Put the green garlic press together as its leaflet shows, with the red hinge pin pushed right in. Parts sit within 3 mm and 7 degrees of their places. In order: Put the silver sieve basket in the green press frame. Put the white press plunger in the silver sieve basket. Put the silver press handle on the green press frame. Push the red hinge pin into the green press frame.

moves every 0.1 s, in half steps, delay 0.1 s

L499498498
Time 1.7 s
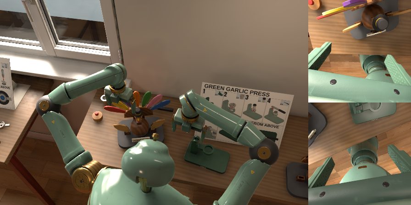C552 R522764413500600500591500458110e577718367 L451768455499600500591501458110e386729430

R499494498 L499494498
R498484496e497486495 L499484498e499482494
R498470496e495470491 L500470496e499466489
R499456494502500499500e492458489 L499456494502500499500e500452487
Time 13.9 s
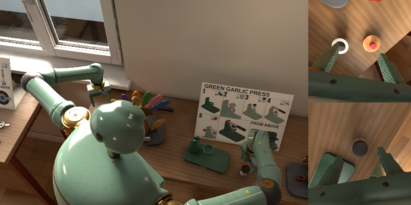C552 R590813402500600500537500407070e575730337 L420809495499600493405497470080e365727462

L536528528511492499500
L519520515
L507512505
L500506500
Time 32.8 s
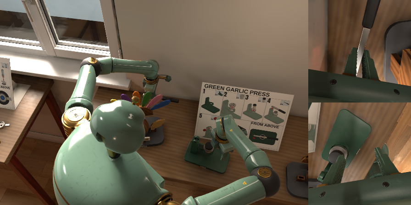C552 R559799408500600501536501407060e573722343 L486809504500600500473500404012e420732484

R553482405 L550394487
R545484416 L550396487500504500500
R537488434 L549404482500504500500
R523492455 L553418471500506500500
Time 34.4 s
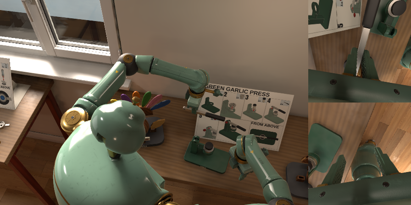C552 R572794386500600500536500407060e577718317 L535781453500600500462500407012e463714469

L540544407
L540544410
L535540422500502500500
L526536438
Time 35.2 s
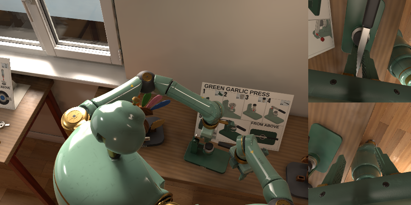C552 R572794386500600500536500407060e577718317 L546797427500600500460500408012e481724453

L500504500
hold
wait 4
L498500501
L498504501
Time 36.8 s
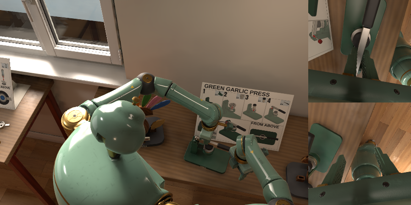C552 R572794386500600500536500407060e577718317 L546801427501600499459500409012e480727454

L500510500
L500510500
L498510501
L498508501
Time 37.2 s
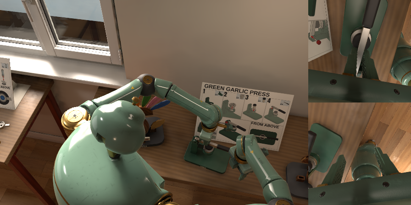C552 R572794386500600501536500407060e577718317 L546803427501600499459500409012e481729453

L498508501
L498506501
hold
L500498500
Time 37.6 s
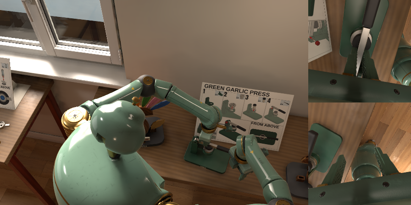C552 R572794386500600501536500407060e577718317 L546805427501600500459500409012e481730453

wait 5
L498498501500500500540
L498498501500500500540
L499500498500500500538
L499500498
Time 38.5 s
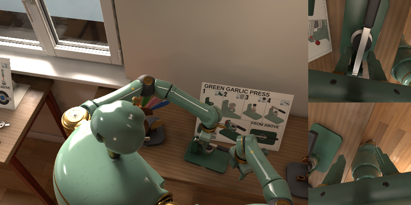C552 R572794386500600500536500407060e577718317 L546805428501600499459500409048e481730453

hold
hold
L499494498
L499488498
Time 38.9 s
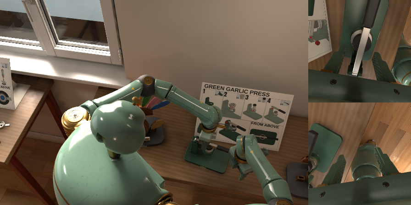C552 R572794386500600500536500407060e577718317 L546805428501600499459500409055e481730453

L495476503
L489462508
L476450518501500502500
L458442527500498504500
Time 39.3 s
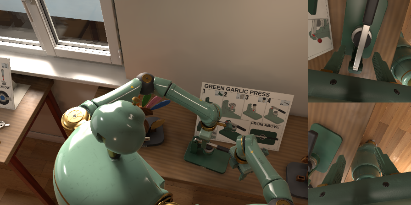C552 R572794386500600501536500407060e577718317 L545800428501600500459500409055e479727455

L439442542498496505500
L425444555497496506500
L417448561497496506500
L414448560498496508500
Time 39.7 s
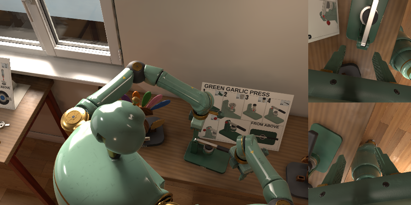C552 R572794386500600501536501407060e577718317 L534789436499600499461499408055e469718465

L414448560498494508500
L414448560496494509500
L414448563496496509500
L414448563499496510500
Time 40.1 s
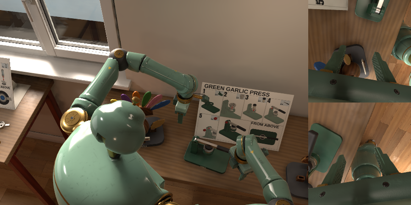C552 R572794386500600501536501407060e577718317 L516778449495600497465495407055e452711475

L414448560499496510500
L414448560498494508500
L414448563498494508500
L414448563499496510500
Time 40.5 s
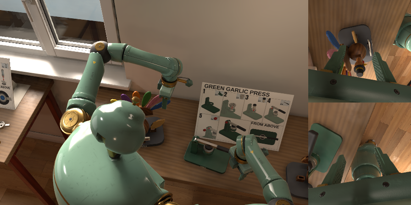C552 R572794386500600501536501407060e577718317 L499767462490599495468492406055e434705480

L413450561499496510500
L414454560499494510500
L411470558498492513500
L409490554497490515500
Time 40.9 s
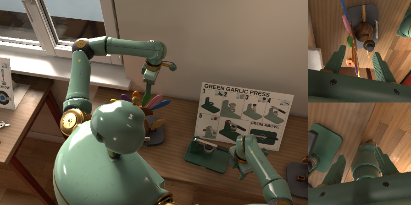C552 R572794386500600501536500407060e577718317 L481757475485599493472489405055e417702480

L404512550495488521500
L401532547496486525500
L401544545497484527500
L400548546497484529500
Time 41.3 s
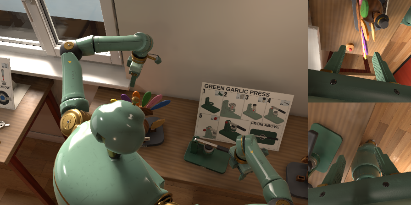C552 R572794386500600501536500407060e577718317 L462759485473596488482483403055e405704480

L402552542498484530500
L409556534498482530500
L418566522499482532500
L429576512500480537500
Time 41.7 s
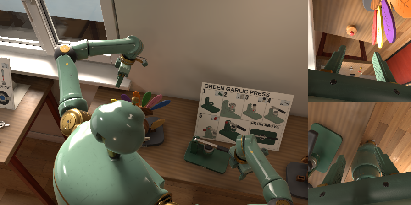C552 R572794386500600501536500407060e577718317 L442769494456588482497479402055e399709480

L440584503501480540500
L446588497502482542500
L447588495504482541500e543546513
L449588494506484540500e541562512
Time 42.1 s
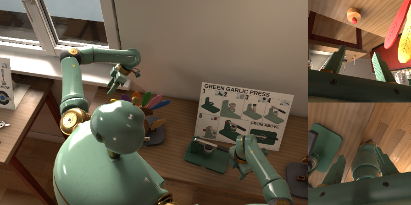C552 R572794386500600501536500407060e577718317 L429787495437573475517481403055e404715482

L449586494506486540500e543568508
L451586493506486540500e543576504
L459574495507490533500e533572498
L465562494506494524500
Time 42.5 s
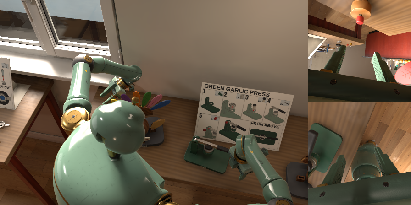C552 R572794386500600501536500407060e577718317 L418805494421552469532492406055e414729484

L474544494503496514500
L484526495502498508500
L495512498
hold
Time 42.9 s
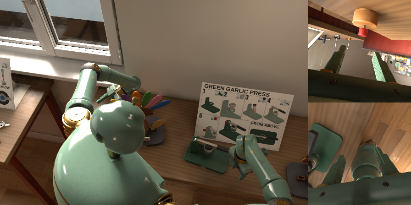C552 R572794386500600501536500407060e577718317 L412815493415542467536499407055e418739483

L499500498
hold
hold
L497504499
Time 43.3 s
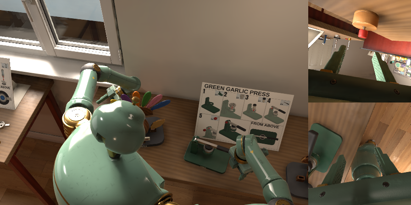C552 R572794386500600500536500407060e577718317 L412815493415542467536500407055e418739483

L494510497
L487520493e486518496
L482530492e483528493
L478536489e485530493
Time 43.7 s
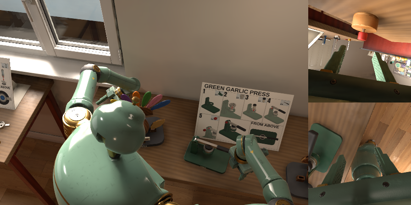C552 R572794386500600500536500407060e577718317 L411818492415542467536500407055e417741482

L479534491
L485524493
L491514496
L495508498
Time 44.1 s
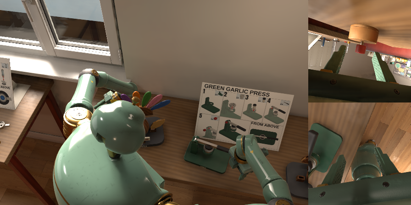C552 R572794386500600500536500407060e577718317 L407824491415542467536500407055e415746481

hold
hold
hold
L500498500502500499460
L499498498502500499460
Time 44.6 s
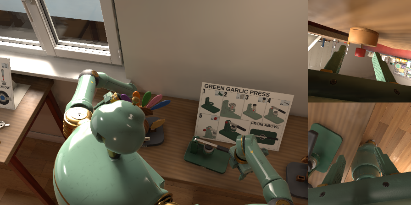C552 R572794386500600500536500407060e577718317 L406825490415542467536500407055e415747481

L499498498500500500460
L500500500500500500481
L500500500
hold
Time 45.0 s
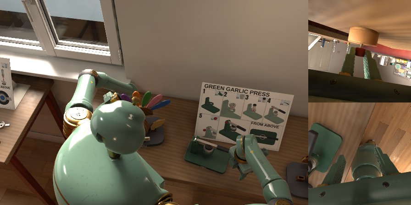C552 R572794386500600500536500407060e577718317 L406825490415542467536500407018e415747481

L499496498
L500490500
L500480500
L499468498
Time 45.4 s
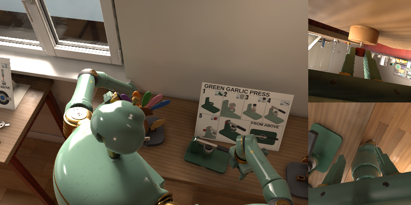C552 R572794386500600500536500407060e577718317 L407824490416543468536500407018e414746481

L502456499
L506444499504498498500
L514432501511498494500
L524422503519498489500
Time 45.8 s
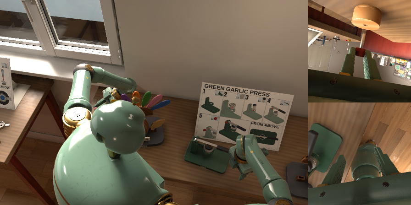C552 R572794386500600500536500407060e577718317 L408814490416545468536502407018e411739482

L536412503527498483500
L545406503532496480500
L550402504535494476500
L551402506535492476500
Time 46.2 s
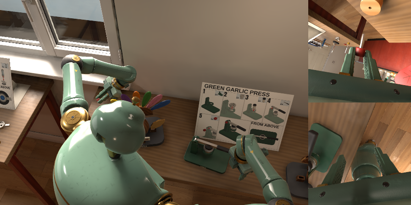C552 R572794386500600500536500407060e577718317 L416796491424562479539516409018e401725482

L551402506534490475500
L552402503534490475500
L556402502531490474500
L557408496530490475500
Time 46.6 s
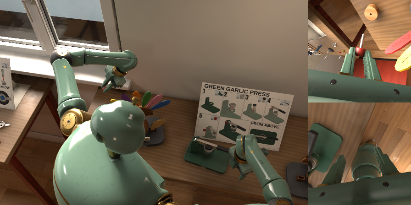C552 R572794386500600500536500407060e577718317 L427776492439579492549529418018e394714479

L563420482524490478500e505460493
L570436466519492481500e521462497
L577454449514492483500e537460500
L583466434511494487500e551458502
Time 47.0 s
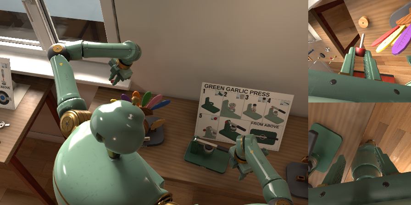C552 R572794386500600500536500407060e577718317 L440761488453588503558534426018e394705477

L583474427509496488500
L585480426509496488500
L583492427508494486500
L583508427509494484500
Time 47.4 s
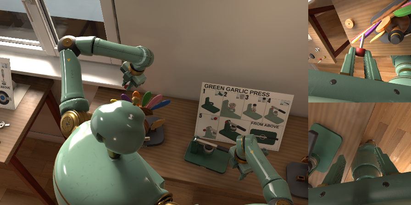C552 R572794386500600500536500407060e577718317 L458756473460591509564535431018e407696477

L581526431511494483500
L578544435512492480500
L576558435511492478500e579520503
L576564435513492477500e584524500
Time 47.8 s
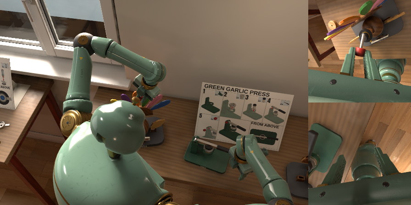C552 R572794386500600500536500407060e577718317 L474762459470594515571533438018e423692476

L576564435513492477500e590528494
L576564435512492475500
L576564435512492475500
L576564435512492475500
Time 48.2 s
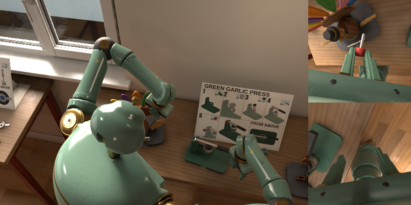C552 R572794386500600500536500407060e577718317 L490775446483596523579527445018e442697475

L576564435510492476500
L577564433509492475500
L577564433509492475500e590546451
L576562435509494475500
